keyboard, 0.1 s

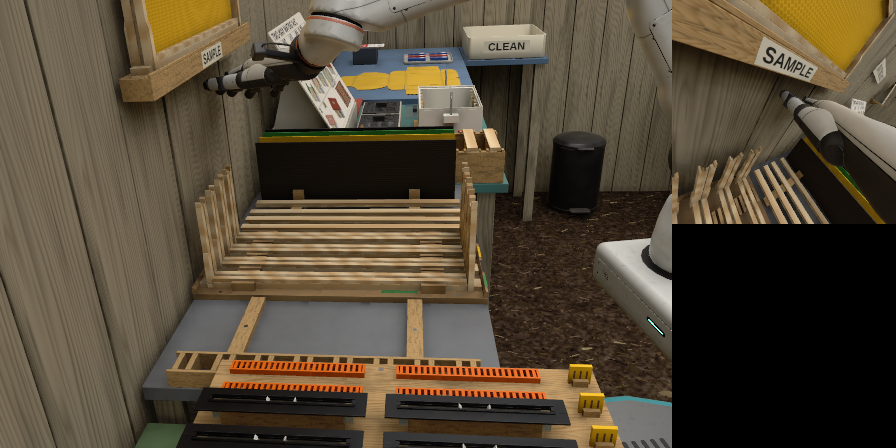R -163 316 1082, -28 95 14, -51 -27 82, 39, tips 84 146 106, 37 200 141, 6 212 151, -24 196 148, -60 163 132. Base. Camera 537, -2 42 91, 100 5 0

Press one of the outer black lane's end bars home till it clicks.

> x39 thumb -8 -18 8 index -5 -45 14 middle 0 -61 0 ring 3 -49 8 little 5 -28 11
